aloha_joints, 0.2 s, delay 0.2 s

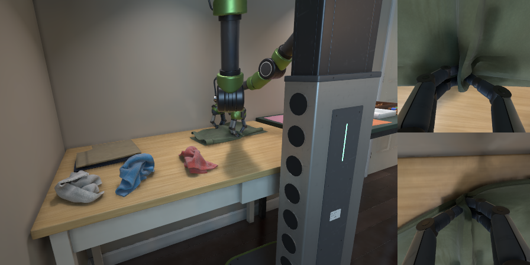R joints -13 38 38 40 -69 83, 669 -28 839, 11 -2 -99, 8 -100 3, 3, tips 0 -9 142, 12 10 144, -12 11 145. L joints -28 5 88 34 -72 117, 449 -40 839, 0 2 -100, 6 -100 -2, 3, tips 0 8 141, 12 -12 145, -12 -11 145. Torso joints 716. Base. Camera -583 610 1184, 90 -36 -26, -38 -92 -5
[-0.493, 0.079, 1.535, 0.592, -1.265, 2.046, 0.02, 0.000, 0.008, 0.141, 0.012, -0.012, 0.145, -0.012, -0.011, 0.145, -0.221, 0.659, 0.665, 0.698, -1.206, 1.454, 0.02, 0.000, -0.009, 0.142, 0.012, 0.010, 0.144, -0.012, 0.011, 0.145, 0.716, 0.000, 0.000, 0.000]

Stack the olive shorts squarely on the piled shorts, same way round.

[-0.493, 0.074, 1.625, 0.580, -1.337, 2.095, 0.00, 0.000, -0.009, 0.132, 0.012, 0.005, 0.138, -0.012, 0.004, 0.137, -0.222, 0.606, 0.846, 0.672, -1.304, 1.539, 0.00, 0.000, 0.010, 0.132, 0.012, -0.005, 0.137, -0.012, -0.006, 0.137, 0.716, 0.000, 0.000, 0.000]
